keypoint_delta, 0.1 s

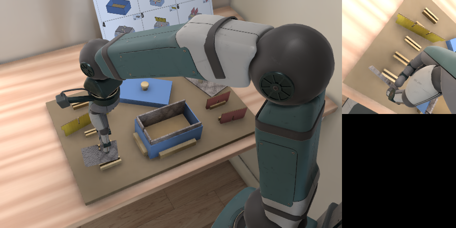R -109 662 454, 21 80 -56, -29 60 75, 0, tips 18 38 123, 19 51 107, 6 44 68. Base. Camera 777, 5 76 65, 100 -6 0

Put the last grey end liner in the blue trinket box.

R506469508512499506510500505t502505499i500499500m500500500 B500500500
